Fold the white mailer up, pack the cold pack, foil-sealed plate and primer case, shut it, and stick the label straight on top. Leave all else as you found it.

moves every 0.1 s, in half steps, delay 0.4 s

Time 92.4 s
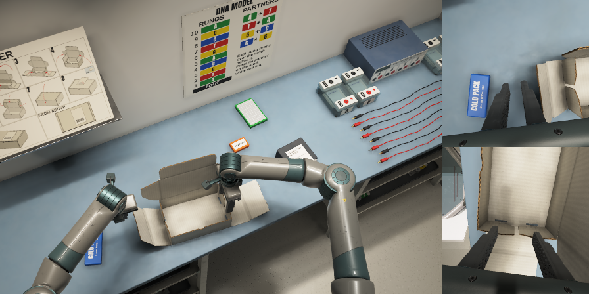C559 R528905436500600500469499595066e612839422 L433895415495597525594497533022e400835321

Re496504501 L584464533515498486524e512496526
L590454534514498482500e513494530
L594452533514500480500e513496530
L599466534516498480500e513504530
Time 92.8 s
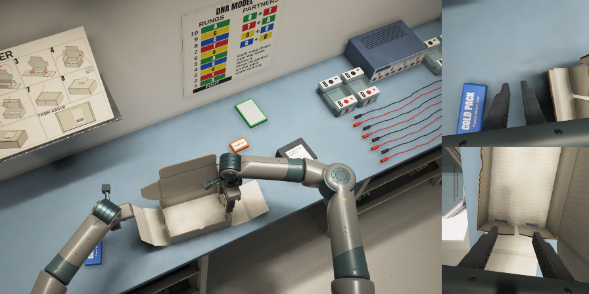C559 R528905436500600500469499595066e612839422 L437903419500593535594488532022e399840319

L601480535518498481500e517512535
L599496536521496485500e517520535
L593510535522494491500e517524535
L577524531526492498500
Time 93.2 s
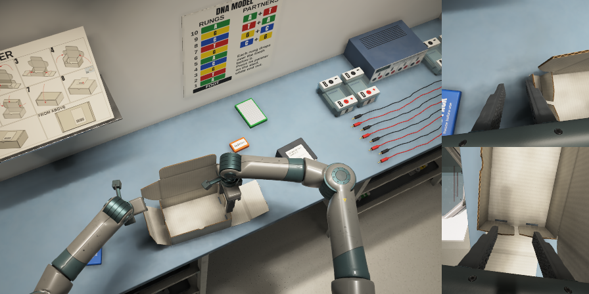C559 R528905436500600501469499595066e612838422 L451896424508590543592476532046e401839323

L564532526528492504500
L551538523529490511500
L544540520533490517500
L533542517531490527500
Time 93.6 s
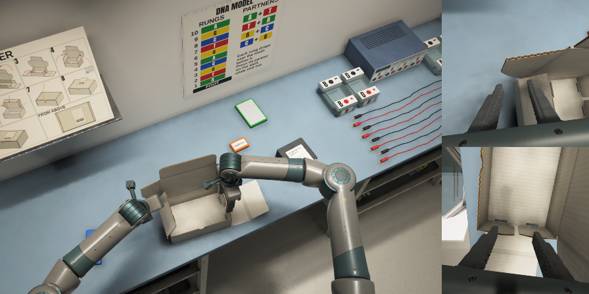C559 R528905436500600501469499595066e612838422 L466896430512583554589467531046e404842329

L519544512529490536500
L508542508527490545500
L503546505522492548500
L500544502517496545500
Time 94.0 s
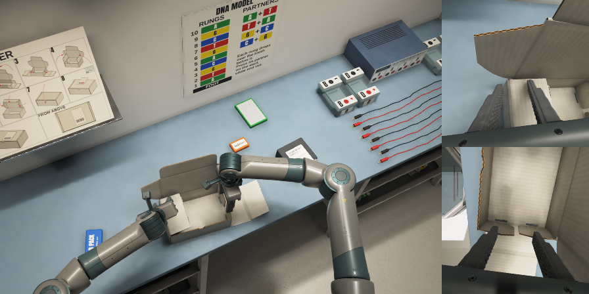C559 R528905436500600501469499595066e612838422 L473903433502573568590469531046e407849334

L496540499511498538500e534530537
L485532495507500529500
L476520493505500519462
L476512493
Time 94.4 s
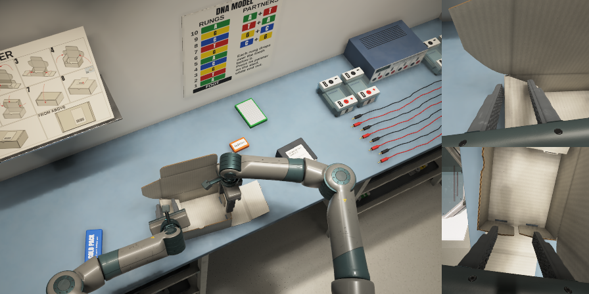C559 R528905436500600501469500595066e612838422 L474909435481560577594488532046e413857342

L482508494
L489510496
hold
hold
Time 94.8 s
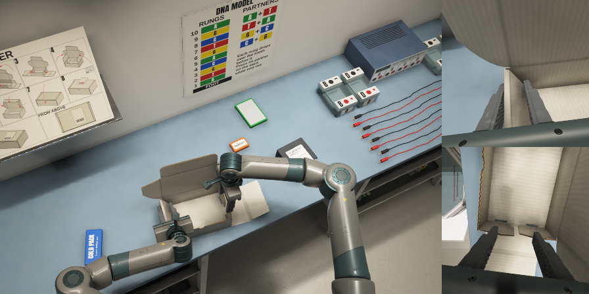C559 R528905436500600500469500595066e612838422 L472913434475554580595498531020e414860343

hold
R505494497 L496522499497498503497
R514482497498502500490 L496534499499498502497
R538474503496520501500 L494546501501498504497
